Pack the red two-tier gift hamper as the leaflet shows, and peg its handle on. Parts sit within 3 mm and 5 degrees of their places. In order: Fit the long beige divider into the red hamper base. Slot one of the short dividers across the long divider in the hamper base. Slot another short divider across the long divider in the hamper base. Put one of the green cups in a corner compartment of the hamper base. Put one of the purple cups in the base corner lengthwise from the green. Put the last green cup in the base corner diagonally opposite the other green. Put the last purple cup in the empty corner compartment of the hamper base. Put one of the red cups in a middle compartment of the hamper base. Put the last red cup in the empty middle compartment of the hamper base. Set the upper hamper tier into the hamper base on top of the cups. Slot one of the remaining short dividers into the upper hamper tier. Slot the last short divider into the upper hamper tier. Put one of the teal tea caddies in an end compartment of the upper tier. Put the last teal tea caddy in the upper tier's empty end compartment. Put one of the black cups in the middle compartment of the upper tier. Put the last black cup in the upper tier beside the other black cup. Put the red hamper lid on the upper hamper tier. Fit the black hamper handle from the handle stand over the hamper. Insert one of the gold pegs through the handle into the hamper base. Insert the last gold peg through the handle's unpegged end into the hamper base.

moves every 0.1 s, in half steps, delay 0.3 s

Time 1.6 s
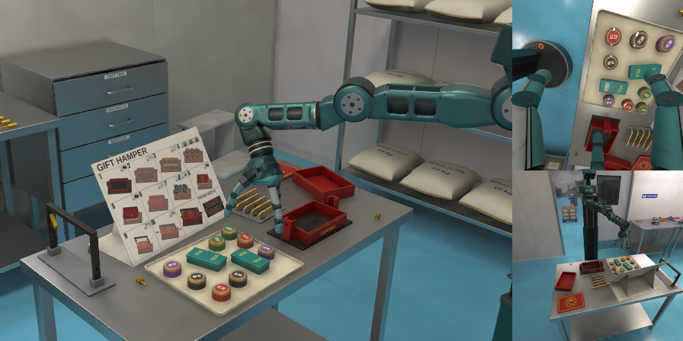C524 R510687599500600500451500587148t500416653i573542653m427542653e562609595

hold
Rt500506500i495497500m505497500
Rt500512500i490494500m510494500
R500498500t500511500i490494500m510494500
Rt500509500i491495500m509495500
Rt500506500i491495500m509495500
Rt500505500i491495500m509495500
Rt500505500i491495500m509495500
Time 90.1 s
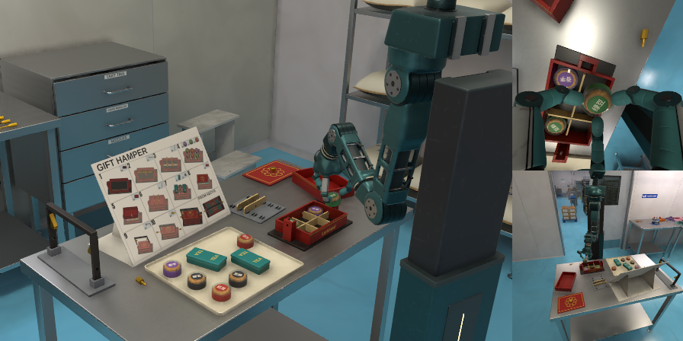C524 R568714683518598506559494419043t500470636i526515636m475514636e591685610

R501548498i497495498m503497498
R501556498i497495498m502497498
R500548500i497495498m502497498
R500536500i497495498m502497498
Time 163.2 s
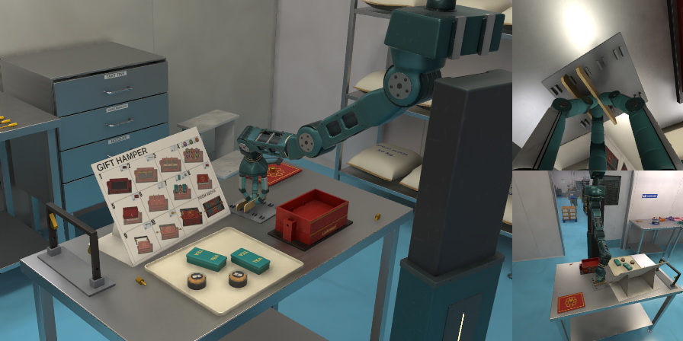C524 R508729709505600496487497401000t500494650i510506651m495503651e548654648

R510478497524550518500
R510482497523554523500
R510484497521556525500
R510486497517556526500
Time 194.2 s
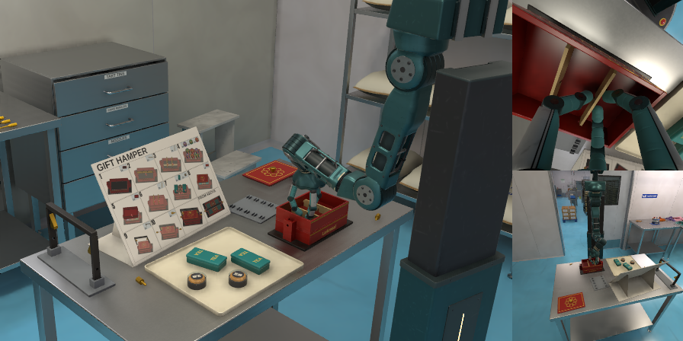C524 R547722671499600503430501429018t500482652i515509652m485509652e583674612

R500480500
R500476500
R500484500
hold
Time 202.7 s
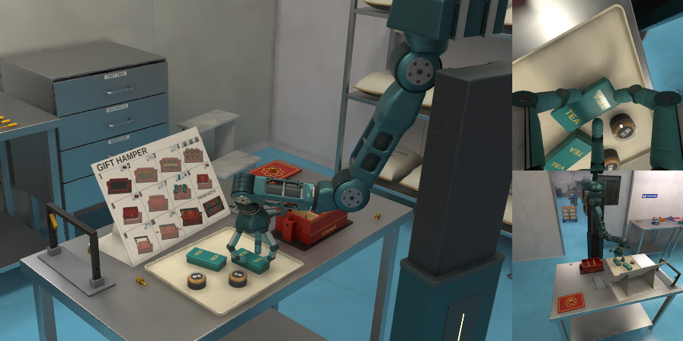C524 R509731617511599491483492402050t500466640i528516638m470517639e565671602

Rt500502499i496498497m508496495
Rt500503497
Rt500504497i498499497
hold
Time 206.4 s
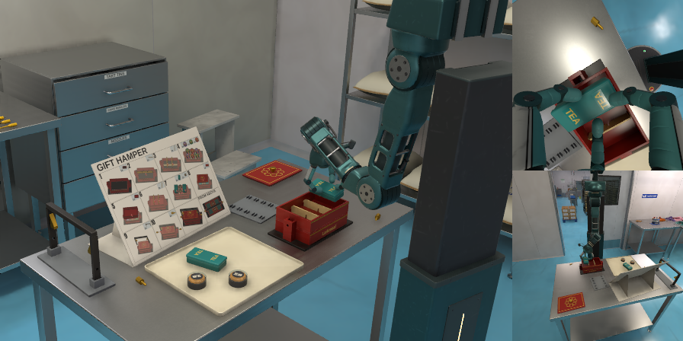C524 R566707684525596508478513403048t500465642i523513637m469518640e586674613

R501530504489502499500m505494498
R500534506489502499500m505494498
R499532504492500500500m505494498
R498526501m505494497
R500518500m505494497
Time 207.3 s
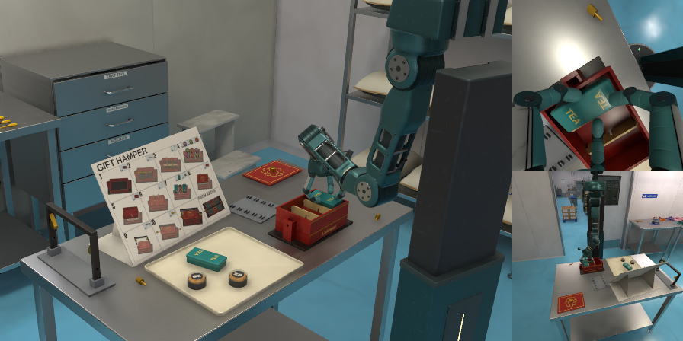C524 R566716685526597500477506403048t500465642i523513637m470518640e585674615

R500496500t500498502i501501500m499501502
R500494500t500497503i504502500m497502504
R500494500t500495505i511506508m495503507
R500492500t500499502m498501504
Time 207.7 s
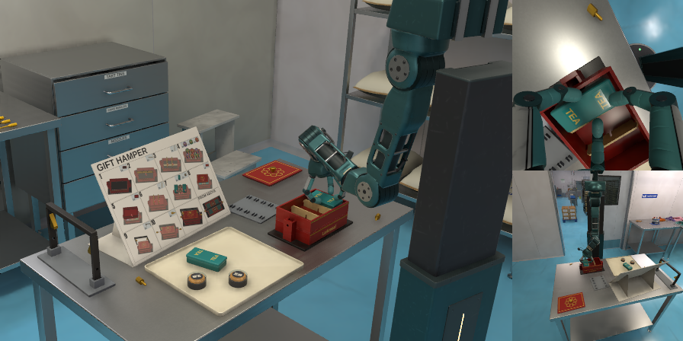C524 R566716685526597500477506403048t500465642i523513637m469518641e585674615

Rm500500501
Rt500501499i502501502
Rt500500499
Rt500500499
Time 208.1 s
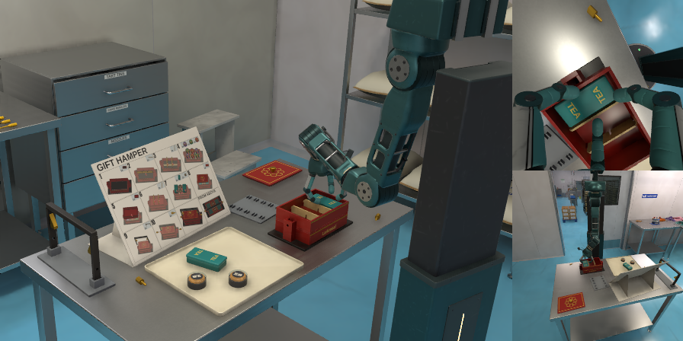C524 R566715685526597500477506403059t500461646i529517641m465520646e585674615

Rt500499500
hold
hold
R495482495t500499502i501500502m499500501
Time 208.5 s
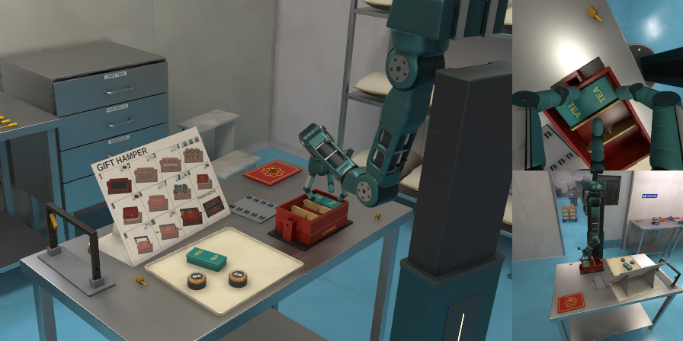C524 R566715685526597500477506403061t500462645i534519645m466519646e585674615

R487466489
R459468470498498501500i501500501
R428476447497496503500
R408482434497496505500
R402486429497496505500
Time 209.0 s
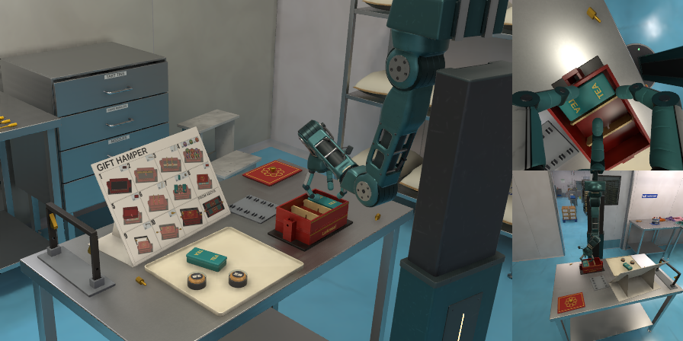C524 R565711684526597500477506403063t500460647i534520646m466520646e584674615

R400490428497494503500
R400496428497494503500
R402508427495496503500
R401516425
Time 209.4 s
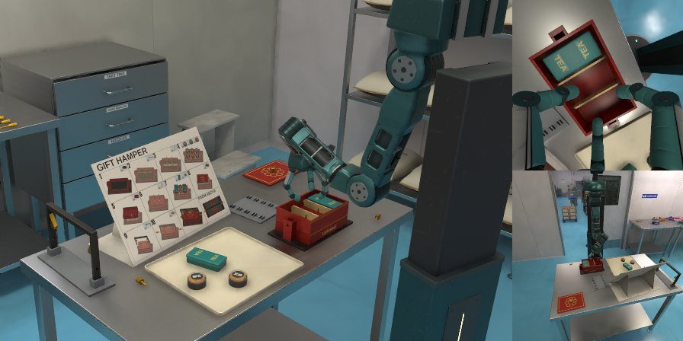C524 R546707670523597500480504402063t500460647i534520646m465520647e578673614

R402520427498498501500
R402522427500498500500
R402524427501494502500
R404526427497490503500
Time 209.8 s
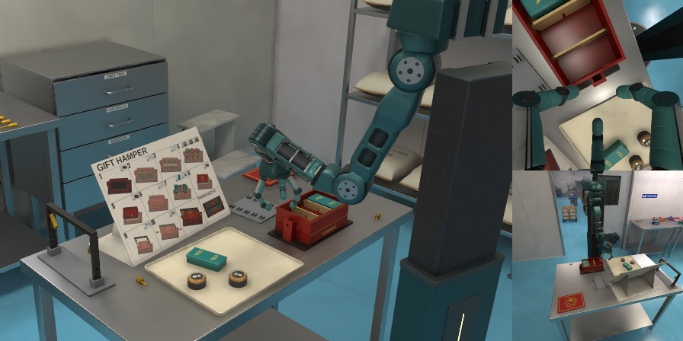C524 R524708654522598498483502401063t500460647i534520646m465520647e567670613

R405528426491488506500
R410530429490486511500
R420532435490484511500
R432530442490486511500
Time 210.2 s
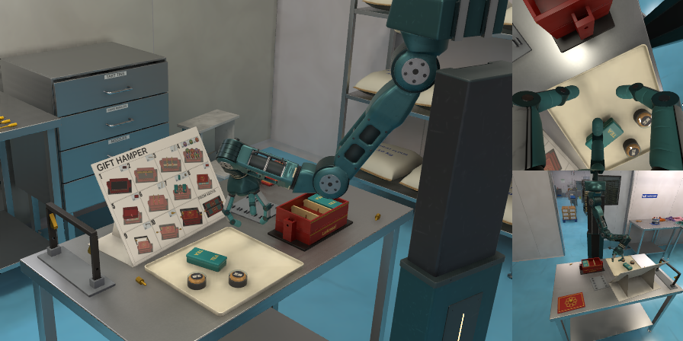C524 R503713638522598499488502401063t500460647i534520646m465520647e552664609

R447528456492488510500
R463528469494492508500
R481524484
R495520497499498502500
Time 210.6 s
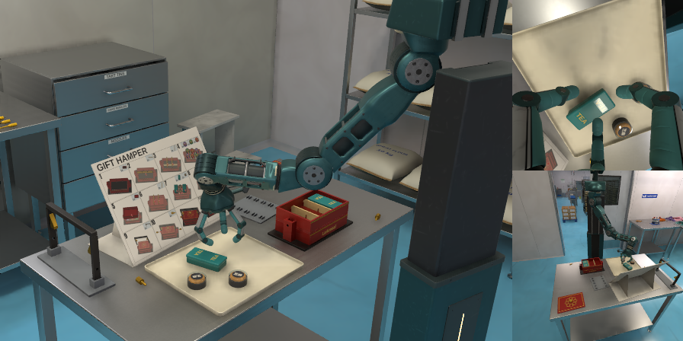C524 R485720623516599495499495400063t500460647i534520646m465520647e541657604

R501512502
hold
hold
hold
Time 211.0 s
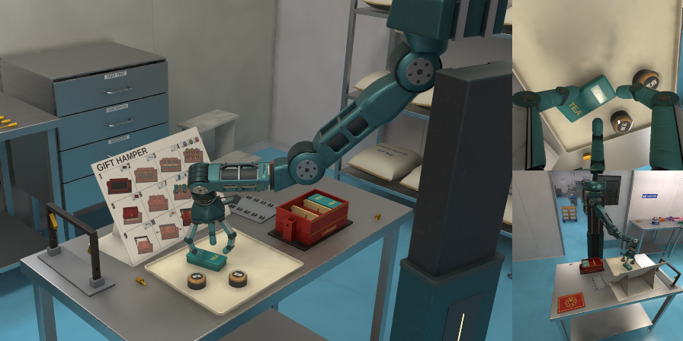C524 R479726619513599493503492400063t500460647i534520646m465520647e537653603

hold
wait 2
R499512498
R499524498
R499524498500498500500
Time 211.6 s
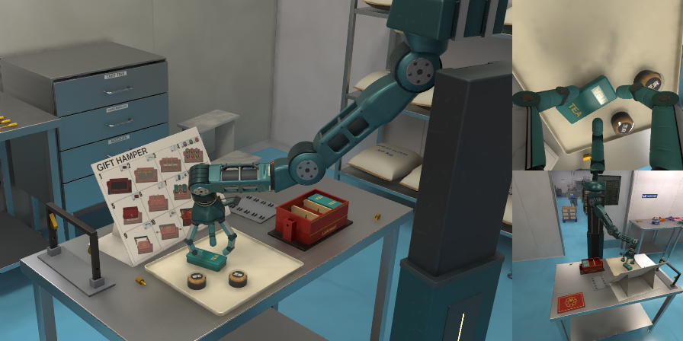C524 R479726619513599493504492400063t500460647i534520646m465520647e537653603

R500518500
hold
hold
R500500500
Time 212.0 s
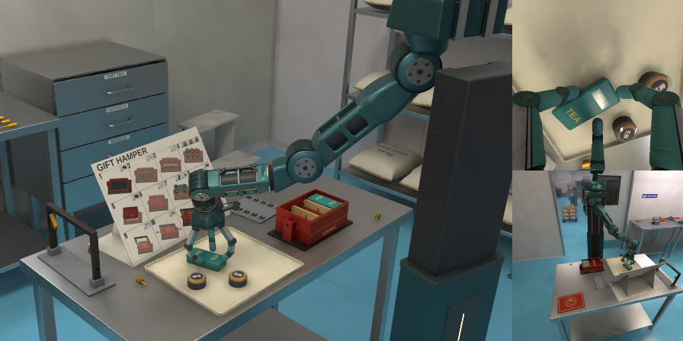C524 R479730618513599493504492400063t500460647i534520646m465520647e536652603

Rt500502497i498499496m502499496
Rt500507492i493496490m507496490
Rt500512490i490494491m510494491
Rt500509495i494497497m502499499
Rt500501503i500500503m501499502
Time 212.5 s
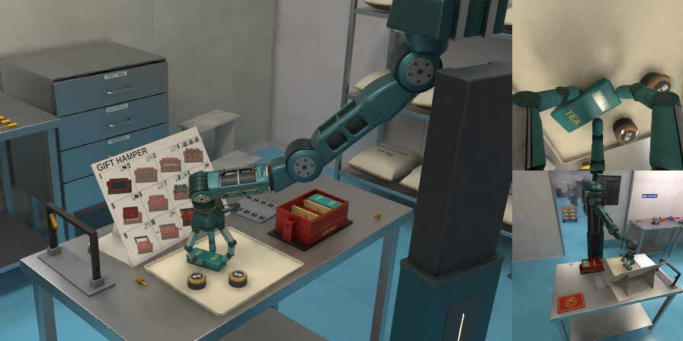C524 R479731619513599493504492400062t500461646i534520646m466520646e535651603

Rt500499505i499500503m506497501
Rm507496499
Rt500502498i496498496m508495494
Rm508496494
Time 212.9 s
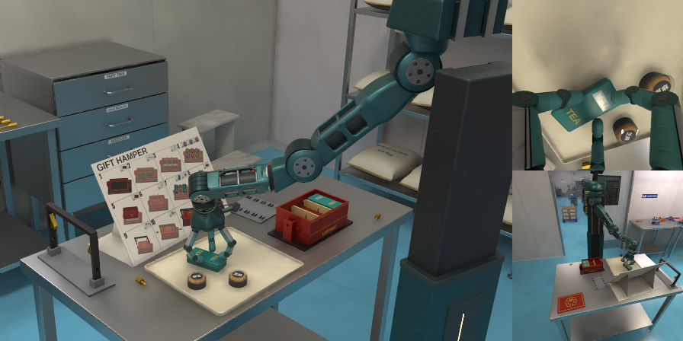C524 R479731619513599493504492400049t500468641i526515639m469518641e535651603

Rt500504497i498499497m507496495
hold
R500498500
R500484500
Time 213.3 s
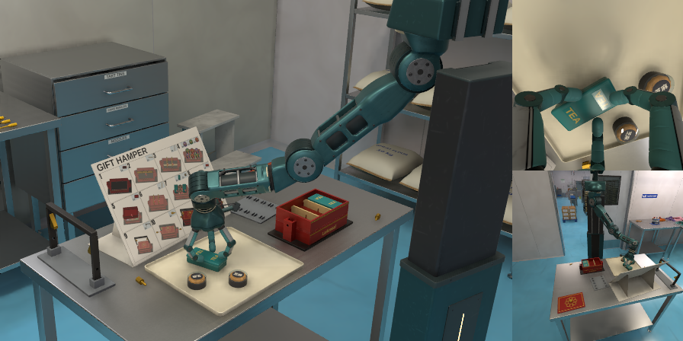C524 R479731618513599493504493400048t500465643i524514638m470517640e535651603

R503468503500502500500
R518460520499508498500m505497498
R535458538497514497500
R553456558495518495500
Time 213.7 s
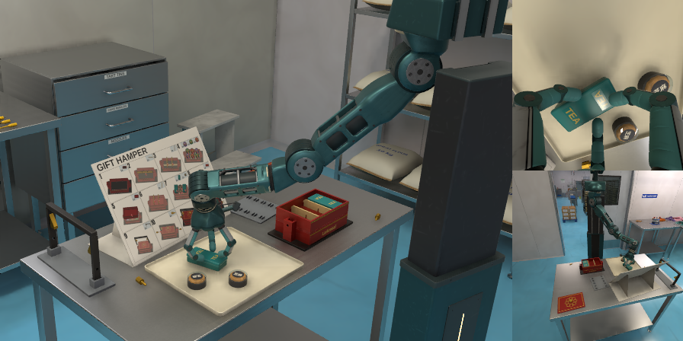C524 R479730618513599493504492400048t500464643i523513637m470517640e536652603

R567454571495520495500
R580454574493516498500
R587456570492512502500
R591458562494506508500
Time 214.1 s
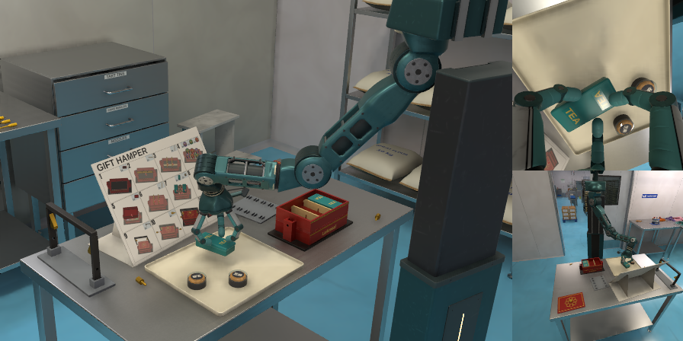C524 R486720626514598490495490401048t500464643i523513637m470517640e543658607

R597462559495502512500
R601464558494502516500
R601466558495504518500
R600476556495504514500t500506497m505496498
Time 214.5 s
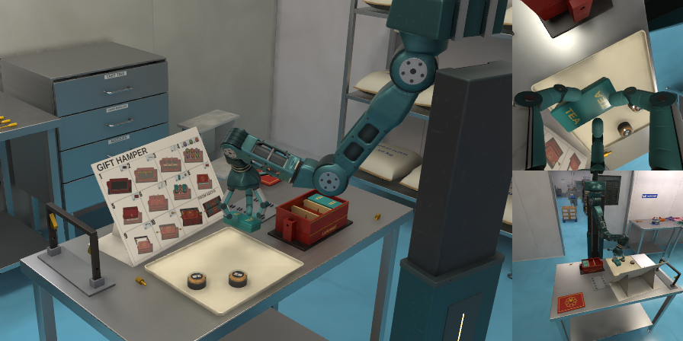C524 R505711641510598483486485402048t500464643i523513637m470517640e558666613

R597486553496504507500
R587494547495502503500m504496498
R575498542496500501500m505496498
R558506532498500499500m505496498
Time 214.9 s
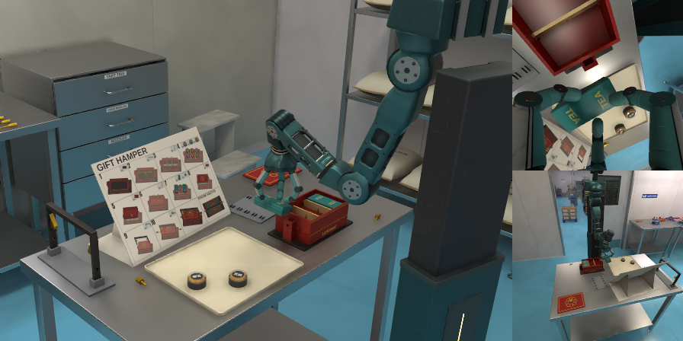C524 R527704654498598479485478403048t500464643i523513637m470517640e575672615

R543512522498500499500m505495498
R523516510m505495498
R507516502m505495498
R498510501m505495498
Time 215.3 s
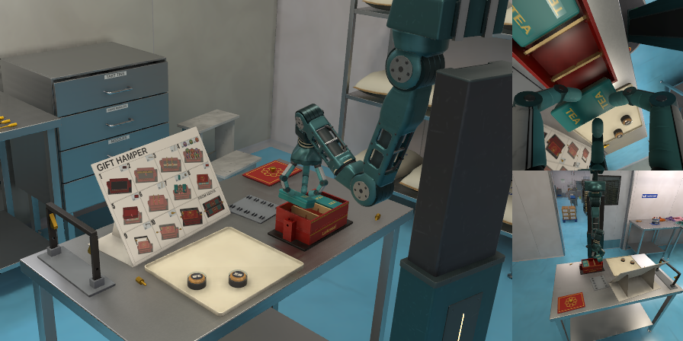C524 R544703663495597475485475404048t500465642i523513637m470518640e582674616

R498504501m505495498
Rm505495498
Rm505495498
Rm505495498
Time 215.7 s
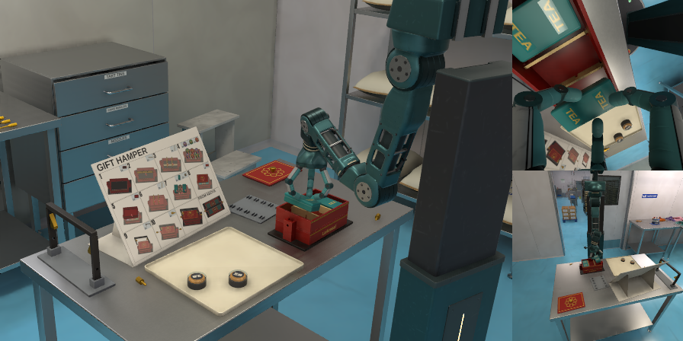C524 R547707664496597474485474405048t500465642i523513637m469518641e584674615

Rm505495498
Rm505495498
Rm506495498
Rm506495498
Rm506495497
R500502500m505495497
R499516498501500498500m505495497
R499532498503498495500m505495497
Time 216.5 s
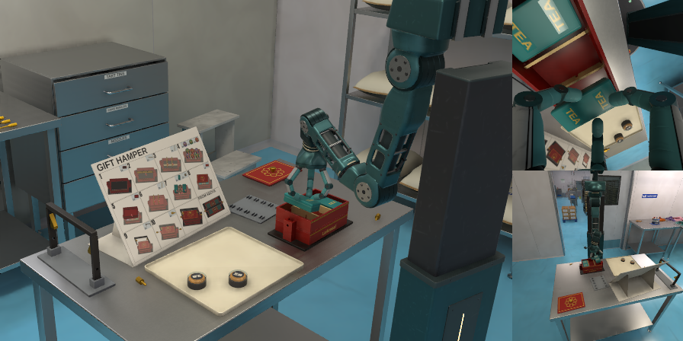C524 R547707664496597475485474405048t500465642i523513637m469518641e584674615

R498538499504498493500m505495497
R498536499m505495498
R500528500501500498500m505495498
R500520500m505495498
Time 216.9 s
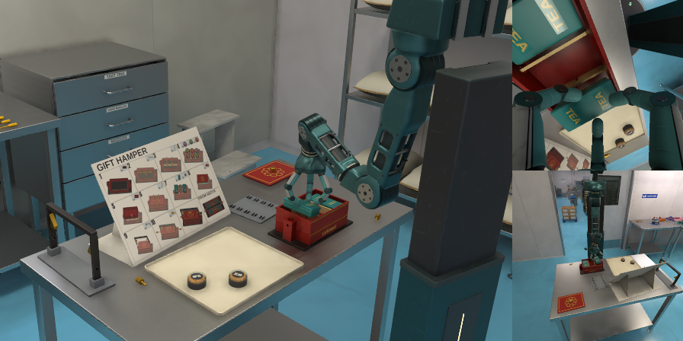C524 R547710664498597476485476404048t500465642i523513637m469518641e585674613

Rm506495497
Rt500505497m504496498
Rt500501500m501499500
R500498500t500499501m500500501
